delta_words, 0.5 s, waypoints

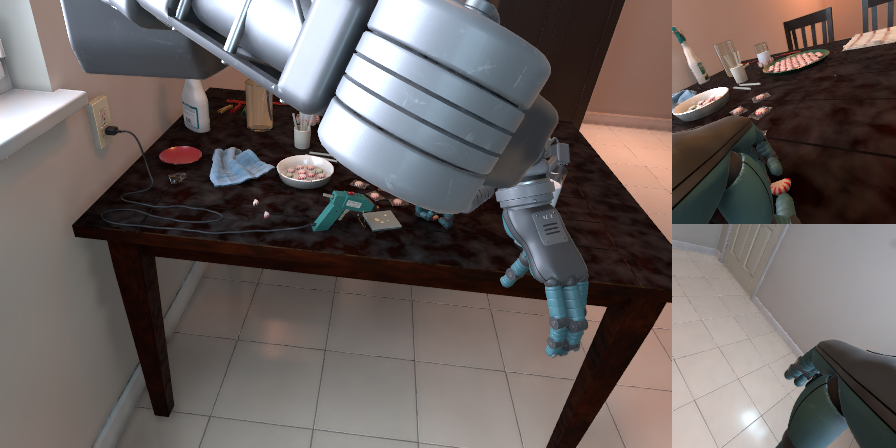R 281 417 465, 1 100 3, 36 2 -93, 96, tips 15 -12 123, 21 106 124, 4 106 125, -13 107 122. L 288 652 1035, 17 95 28, 62 12 -78, 13, tips 17 -28 104, 17 -68 107, 6 -43 74, -10 -40 66. Base. Camera 649, 3 55 84, 100 -6 0

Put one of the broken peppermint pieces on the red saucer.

R left 1 L left 3 down 1 away 2 tipaway 1 close 5t500499503i501507500m500500500r500500500 B500500500
